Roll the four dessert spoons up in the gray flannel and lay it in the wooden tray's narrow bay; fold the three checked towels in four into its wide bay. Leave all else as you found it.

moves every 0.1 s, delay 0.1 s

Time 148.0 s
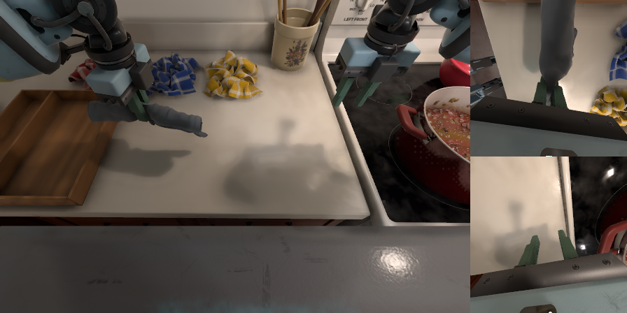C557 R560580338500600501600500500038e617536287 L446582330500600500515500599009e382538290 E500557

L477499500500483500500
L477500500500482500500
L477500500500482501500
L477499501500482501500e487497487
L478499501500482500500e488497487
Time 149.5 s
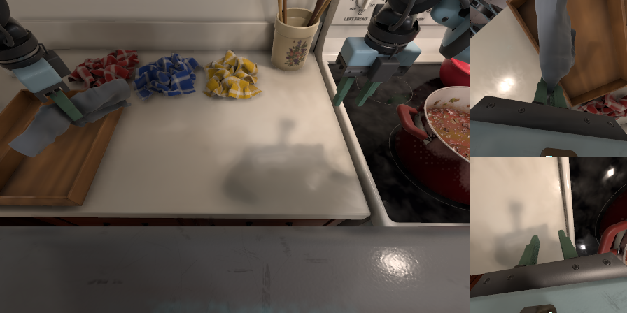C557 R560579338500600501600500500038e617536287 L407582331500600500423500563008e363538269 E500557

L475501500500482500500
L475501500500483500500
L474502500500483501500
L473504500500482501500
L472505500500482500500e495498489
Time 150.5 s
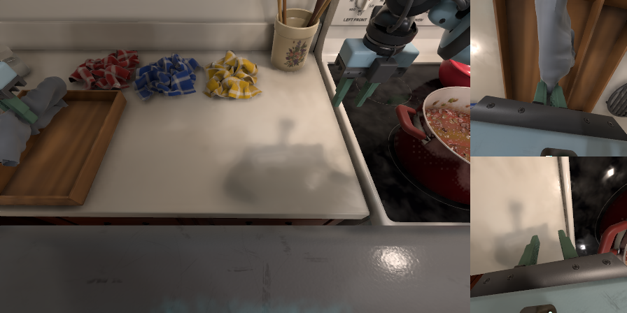C557 R560580339500600501600500500038e617536287 L377588331500600499400500504008e357540258 E500557

L472516500
L472519500
L470518500
L470515500
L476511500
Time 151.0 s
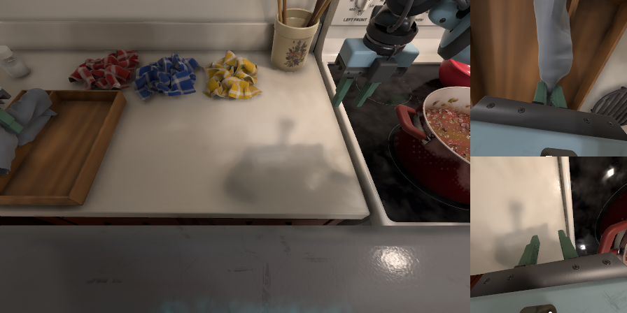C557 R560580339500600501600500500038e617536287 L361597331501600499400501500008e356543255 E500557

L482507500
L490503501
L498501500
L501500500
hold
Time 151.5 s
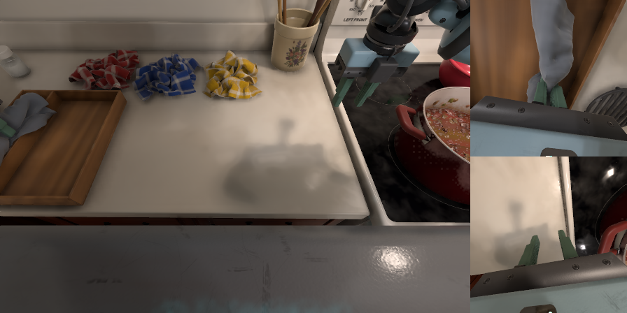C557 R560580339500600501600500500038e617536287 L356599331500600499400500501008e356543255 E500557

hold
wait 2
E503500
E521500
E552500
E584500
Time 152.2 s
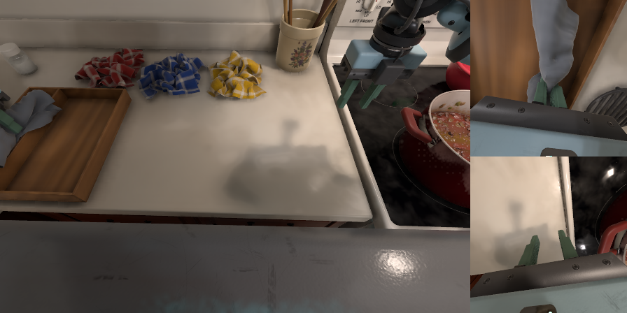C557 R564580336500600501600500496038e619536282 L360599337500600499400500505008e358543261 E503557

E604500
E604500
E585500
E552500
hold
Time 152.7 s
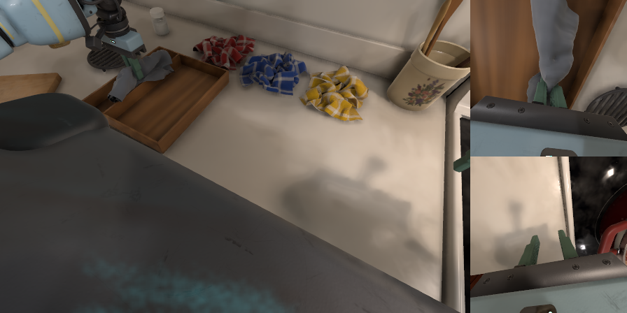C557 R606580289500600500584500446038e626536215 L430599392500600499416500554008e390543328 E533557

hold
hold
hold
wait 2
L498500501
L496500503
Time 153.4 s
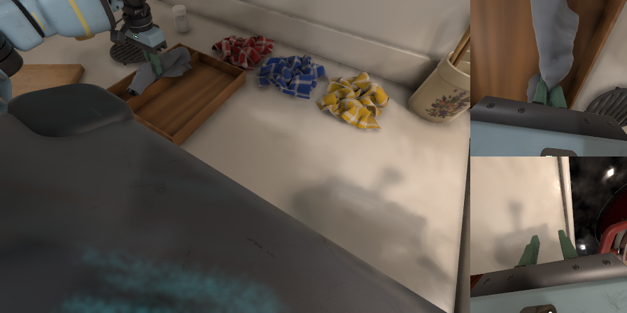C557 R607580285500600500583500444038e626536211 L435599394500600499418500557008e393543331 E534557

L494501504
L493502505
L492502505
L493503505
L494505504
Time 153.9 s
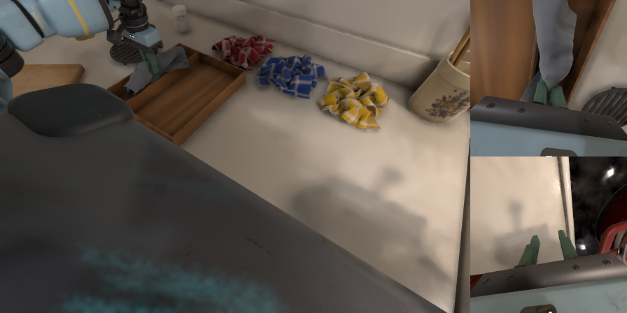C557 R607580285500600500583500444038e626536211 L431600397500600499418500557008e393544331 E534557

L495506504
L495506504
L495507504
L495508503
L495508503
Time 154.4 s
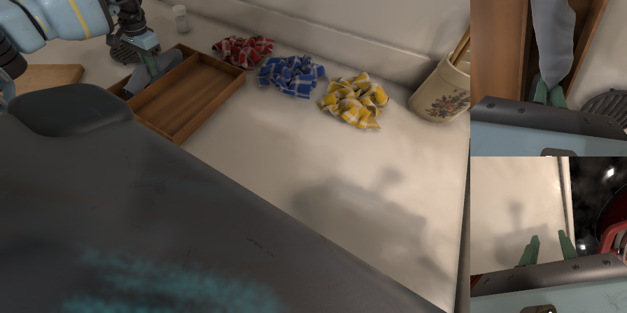C557 R608580285500600500583500444038e626536211 L428605399500600499418500557008e393545331 E534557

L496508503
L497508502
L498506501
L500505500
hold
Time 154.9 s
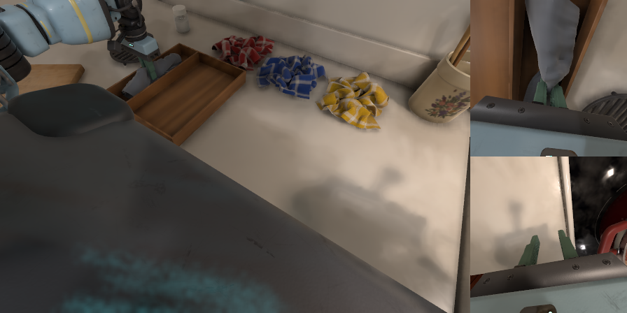C557 R608580285500600500583500444038e626536211 L427608400500600499418500557008e394546332 E534557

hold
hold
L501502499500500500508
L501501499500500499518
L502500498
hold
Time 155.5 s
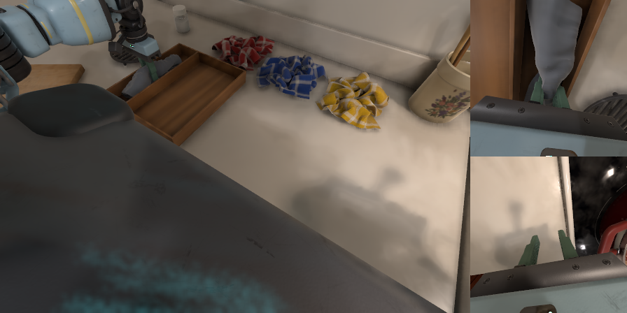C557 R607580285500600500583500444038e626536211 L427609400500600499418501557027e393546331 E534557

L501499499
hold
hold
hold
L500494500
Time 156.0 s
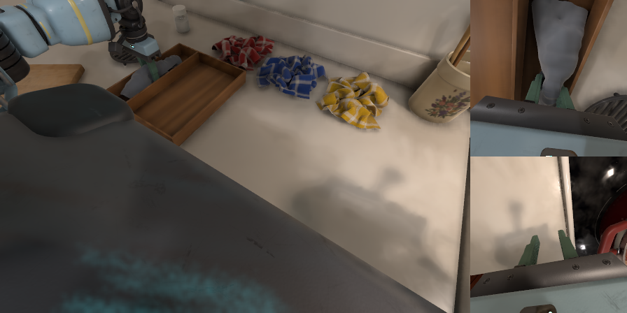C557 R607580285500600500583500444038e626536211 L427608399500600499418501557026e393546331 E534557

L500487500
L500480500
L500476500
L501476500500501501500
L502477499500504501500e500491500
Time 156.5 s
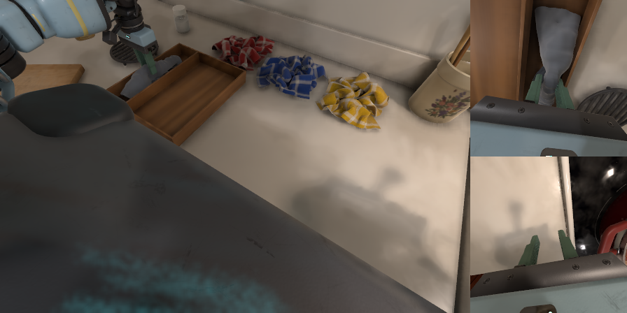C557 R608580285500600500583500444038e626536211 L427599400500600500418501557026e393543331 E534557

L505482497500508500500
L506485496500511500500
L507488495500514500500
L508490495500515500500
L508491495500516500500
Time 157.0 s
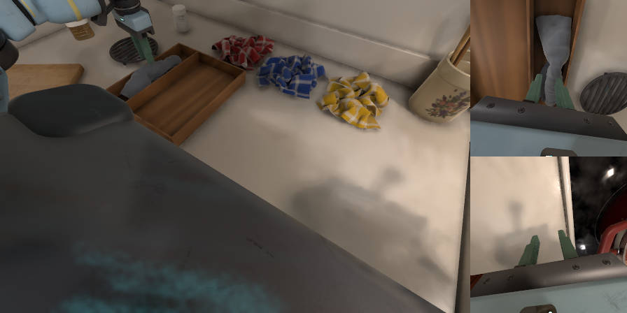C557 R607580285500600500583500444038e626536211 L430590398500600500428500570026e393540331 E534557

L509490494500516500500
L509490494500516500500
L508490495500516500500
L508490495500515500500
L509490495500515500503
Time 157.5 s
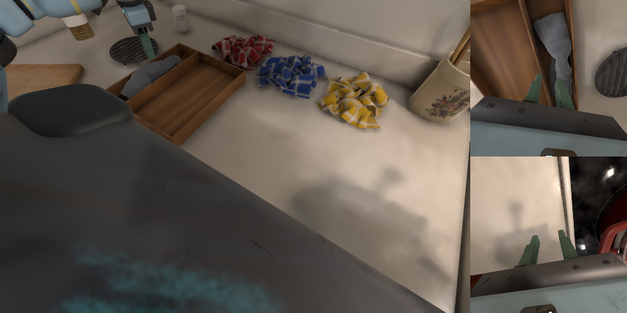C557 R607580285500600500583500444038e626536211 L435584394499600500456500590026e393539331 E534557

L509491494500516500500
L508491494499516500500
L508490495499516500500
L509490495500516500500
L509490494500515500500
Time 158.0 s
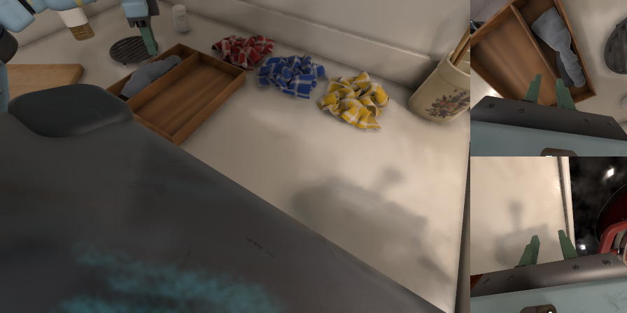C557 R607580285500600500583500444038e626536211 L440579391499600499485500599029e394538332 E534557

L508491495500515500500
L506493496500513500500
L505495497500508500500
L503497498500504499500
hold
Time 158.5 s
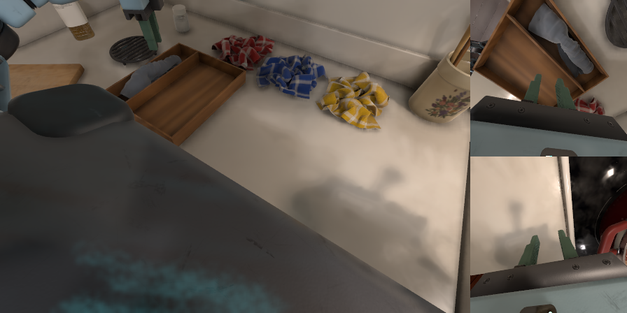C557 R607580285500600500583500444038e626536211 L444575389499600500507500600029e395537333 E534557

hold
hold
E492498
E468492
E435484
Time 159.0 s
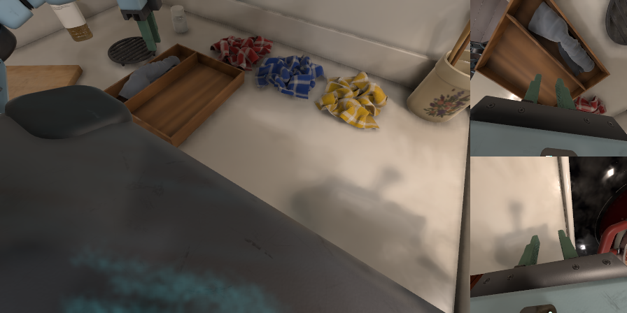C557 R605580290500600500585500447038e627536216 L437575387500600500504500600029e391538328 E532557

E407476
E394473
E401475
E428482
hold
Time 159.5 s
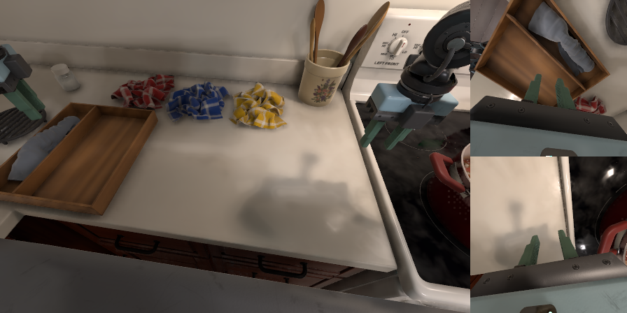C550 R566582332500600501600500494038e620538278 L372577337500600500455500589029e359540264 E503550

hold
hold
hold
hold
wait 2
R498500502 L503500501500504501500
